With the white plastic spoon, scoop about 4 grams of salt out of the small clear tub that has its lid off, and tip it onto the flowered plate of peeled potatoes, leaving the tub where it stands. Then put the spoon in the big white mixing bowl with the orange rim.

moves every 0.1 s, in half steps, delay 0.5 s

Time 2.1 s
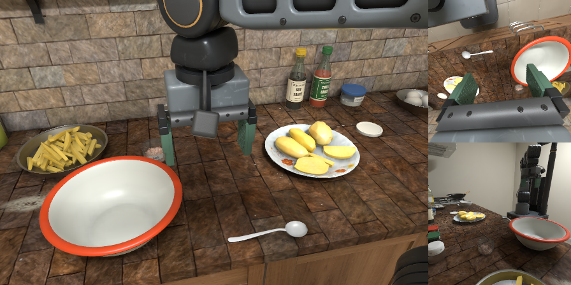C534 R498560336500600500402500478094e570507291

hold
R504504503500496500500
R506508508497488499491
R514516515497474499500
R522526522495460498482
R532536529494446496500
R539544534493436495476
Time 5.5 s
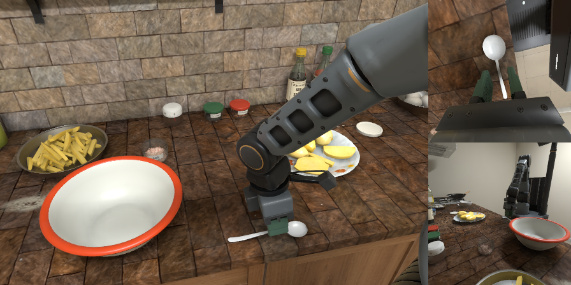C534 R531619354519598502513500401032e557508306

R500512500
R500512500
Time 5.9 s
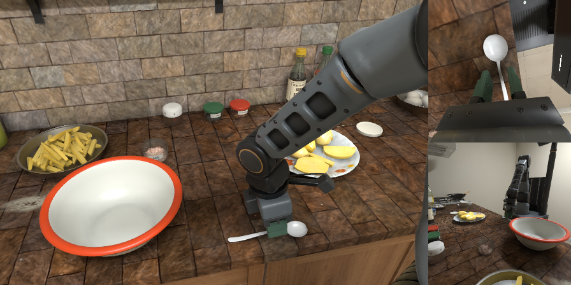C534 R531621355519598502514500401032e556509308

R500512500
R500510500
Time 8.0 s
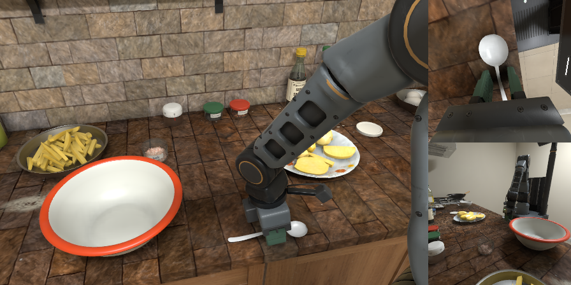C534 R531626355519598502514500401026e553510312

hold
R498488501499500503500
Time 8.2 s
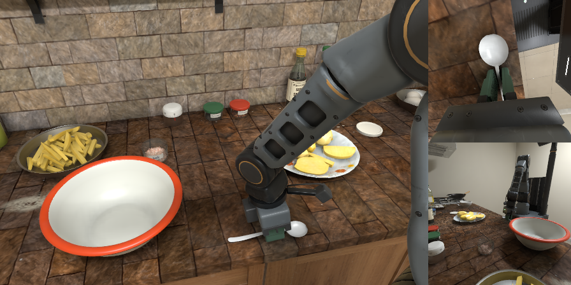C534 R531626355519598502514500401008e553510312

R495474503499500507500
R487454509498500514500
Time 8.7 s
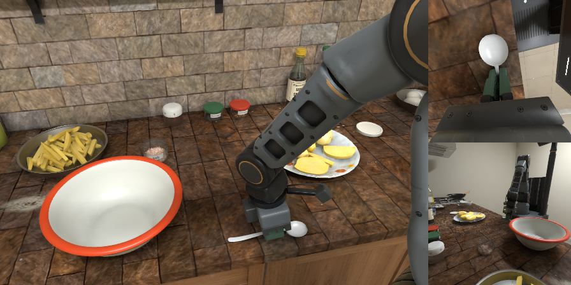C534 R531626355519598502514500401005e553510312

R418450564495502530500
R412462571496502529500
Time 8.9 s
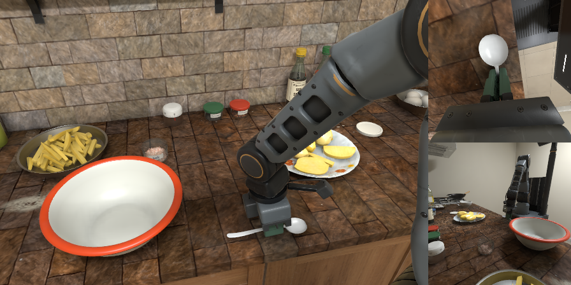C534 R530623355515599502514500401005e554509310

R412472573498502528500
R410478574497502526500
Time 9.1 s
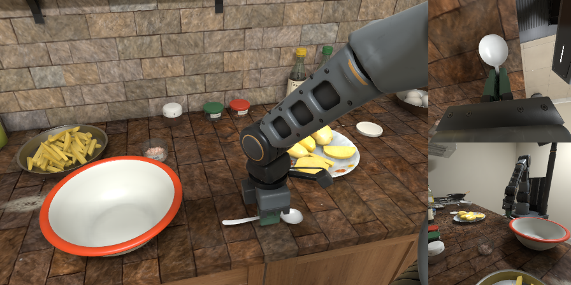C534 R526616358507600501514500401005e558508306

R410480574497502526500
R409482577497502526500
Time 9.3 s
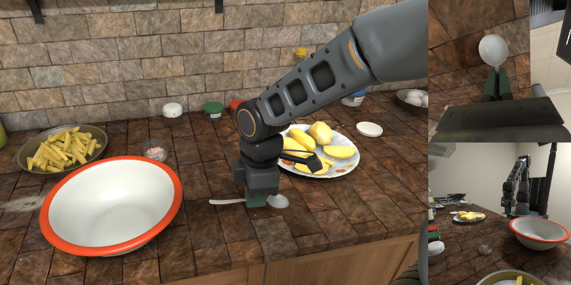C534 R519610364497600500513500401005e558508306

R409484577500502527500
R409484577500502527500
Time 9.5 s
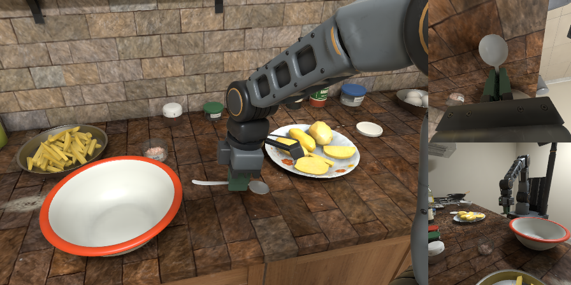C534 R509606371487599498512500401005e555509311

R409486577497502526500
R409488577497502526500
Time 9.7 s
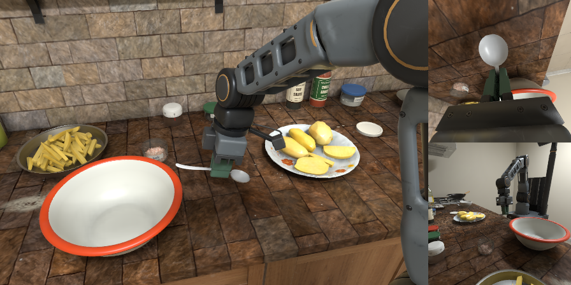C534 R500604379478598497511499401005e552511317

R409492577498502528500
R411494576498502528500
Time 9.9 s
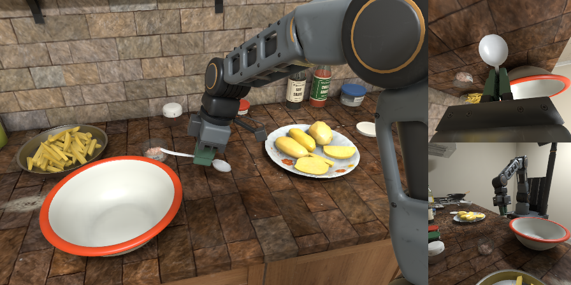C534 R491602386469595496511499401005e548514323

R414498574498504528500
R420502569499504525500
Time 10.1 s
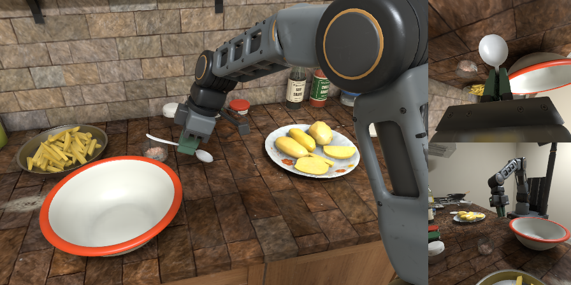C534 R481600394461592496510500401005e544519329

R437510556498502523500
R453518544499502521500
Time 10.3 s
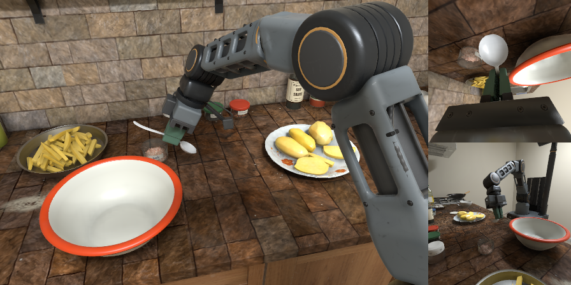C534 R469598404450587495510500400005e538528339

R470522529499502516500
R485520514501502511500
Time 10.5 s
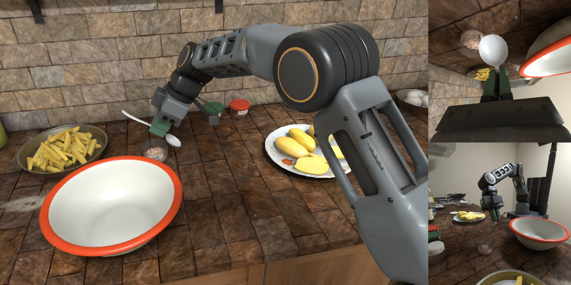C534 R462598410444583495509500400005e536531342

R496514504
hold
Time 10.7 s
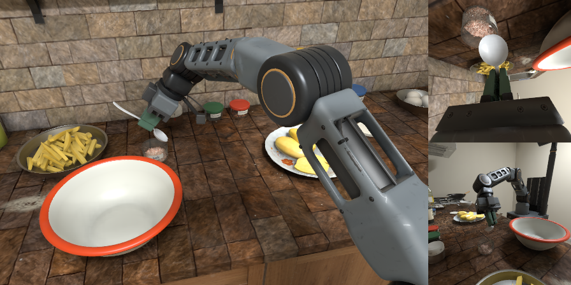C534 R454598417437578495508500400005e532540348

hold
R500500500
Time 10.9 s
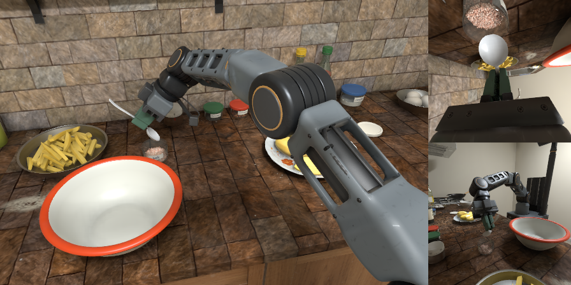C534 R450600421432573495508500400005e530548352

hold
R500500500498500501500
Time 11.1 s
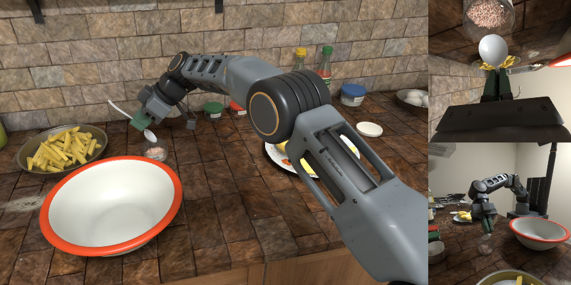C534 R449602422430571495507501400005e529551354

R499504498498500510500
R499506498498500519500
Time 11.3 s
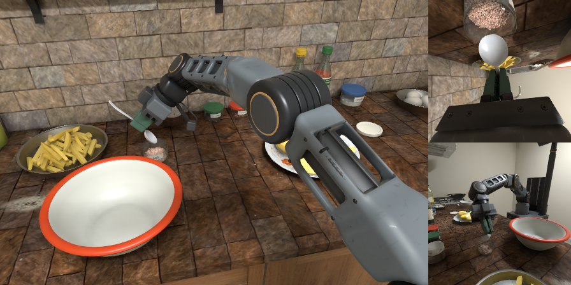C534 R449602422430571495507501400005e529551354

R499508498498500523500
R502508499498500519500
R504510500500500513500
R504508500501500511500
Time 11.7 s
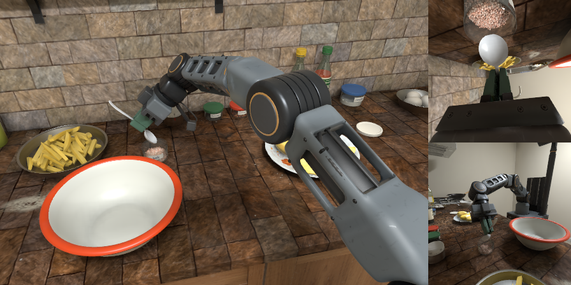C534 R449602422430571495507500400005e529551354

R503508501499500512500
R503510501
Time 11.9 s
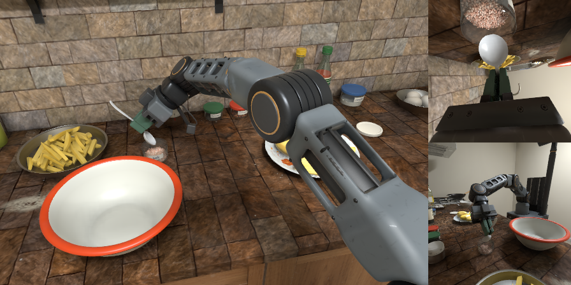C534 R449603422425566495507500400005e530551354

R503512501498500505500
R502510499500500504500
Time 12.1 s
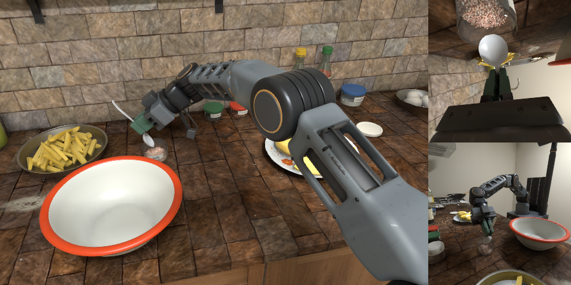C534 R449604422421560494507500400005e531550355

R502512499500500504500
R501512502500500504500
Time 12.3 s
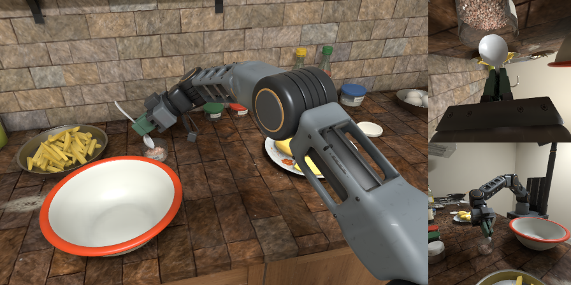C534 R449605422418557495507501400005e531550355

R501512502
R500512500
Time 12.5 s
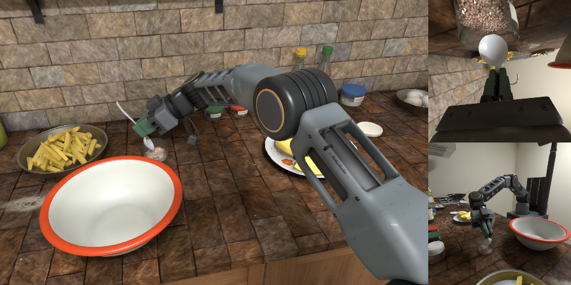C534 R449606422416554494507500400005e532551355

R501512497
R499512498
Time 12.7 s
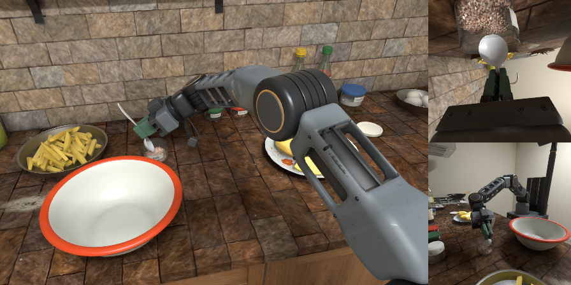C534 R450607422415553494507500400005e532551356

R500512500
hold
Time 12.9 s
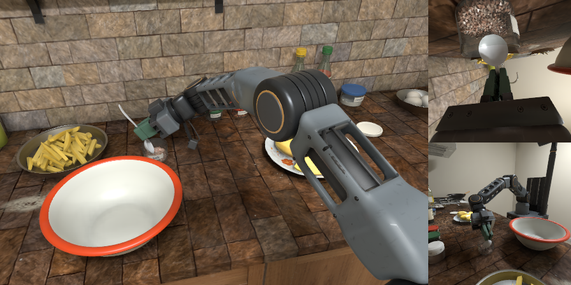C534 R450608422415552494507500400005e532552356

R500500500
hold
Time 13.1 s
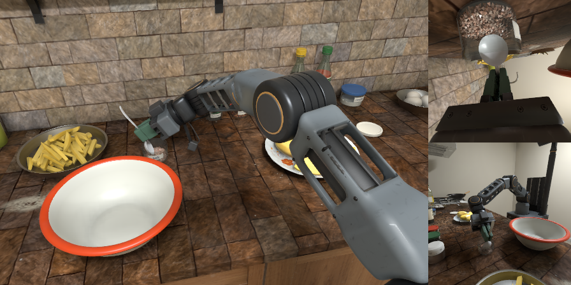C534 R450610422414551494507500400005e532552356

hold
hold
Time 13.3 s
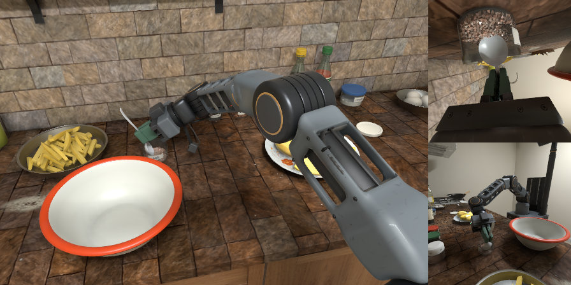C534 R450611422414552494507500400005e532553356

hold
hold
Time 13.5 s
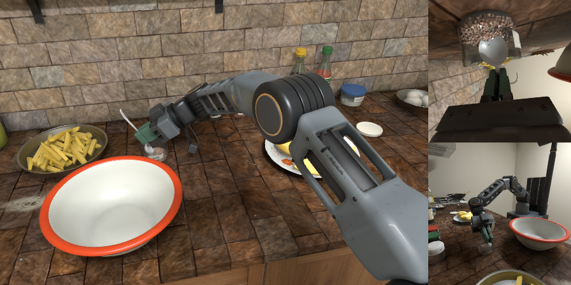C534 R450611422414551494507501400005e532553356

hold
hold
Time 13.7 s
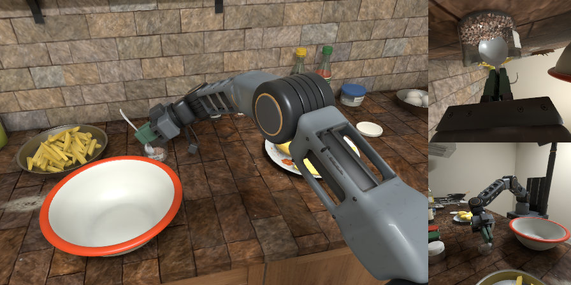C534 R450611422415552494507500400005e532553356

R501498502499498498500
R505500502499498494500
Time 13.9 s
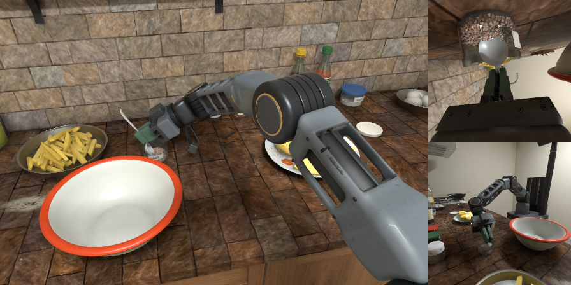C534 R450611422415552494507500400005e532553356

R510504502501500488500
R512506501503500483500
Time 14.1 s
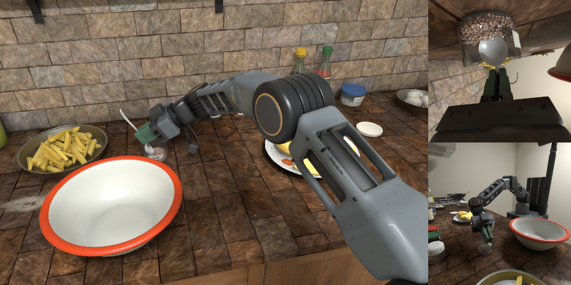C534 R450611422415552494507500400005e532553356

R509506500502500477500
R504510500501500470500
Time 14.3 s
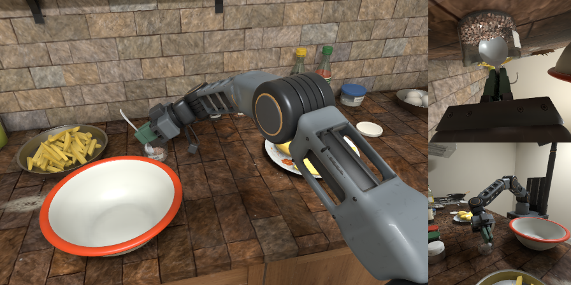C534 R450611422415552494507500400005e532553356

R500510500502500463500
R497512499503500456500
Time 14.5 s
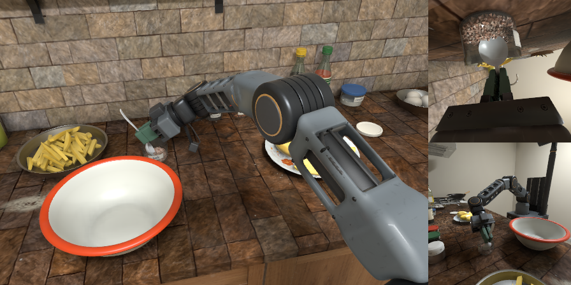C534 R450611422416554493508500400005e532553357

R496512500504500453500
R496512500504500455500
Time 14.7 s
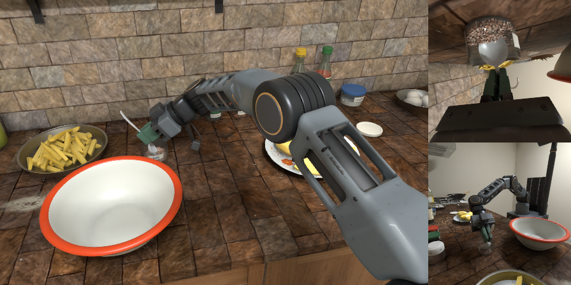C534 R452612422421561494508500400005e531552356

R495510503504500458500
R498504501503502465500
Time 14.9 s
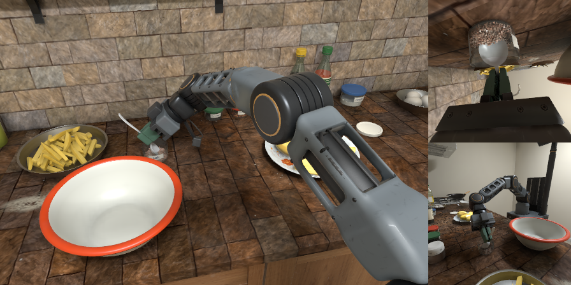C534 R452613422427568494508500400005e531553356

R504494500502502481500
R506478499
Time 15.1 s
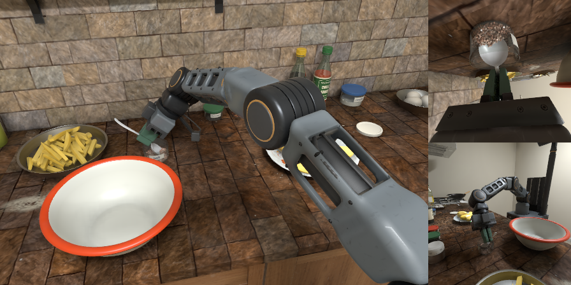C534 R451614422439579494508499400005e528555355

R507472501
R501472502499500503500
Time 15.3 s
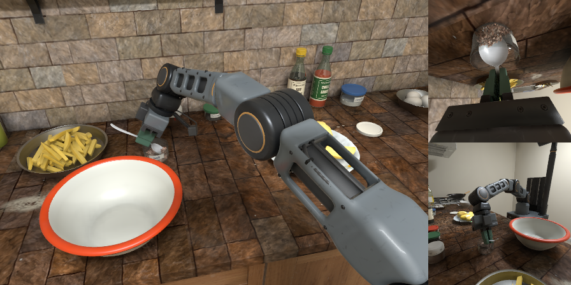C534 R451615422452588496509500400005e525559355

R491468500498500510500
R490466494499500507500
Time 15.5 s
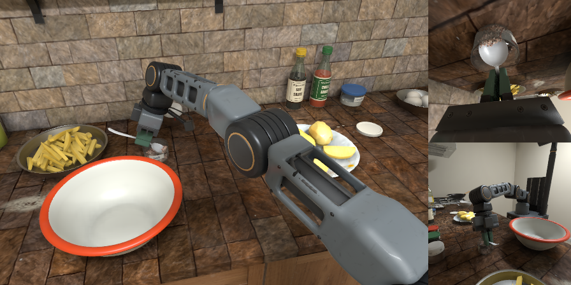C534 R451615422463593497508499400005e521570356

R506474481502500486500
R526490467504500462500
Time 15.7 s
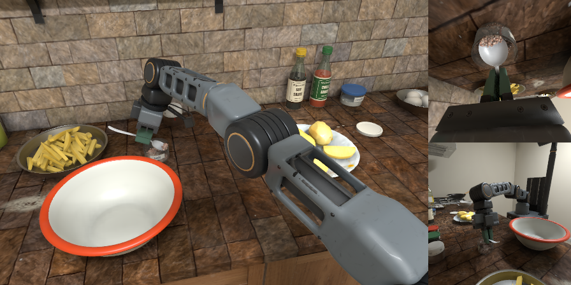C534 R451613422463593497508500400005e521569356

R539502458504500445500
R546508454504500437500
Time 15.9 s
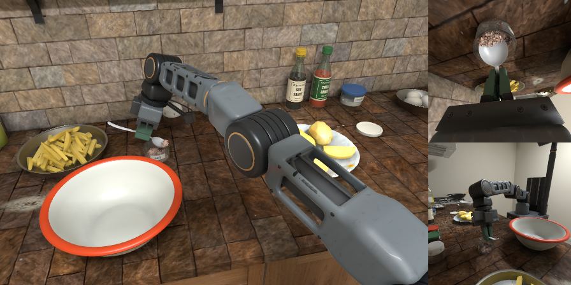C534 R451609422460592496508499400005e521568356

R550516457504500433500
R553518458505500435500
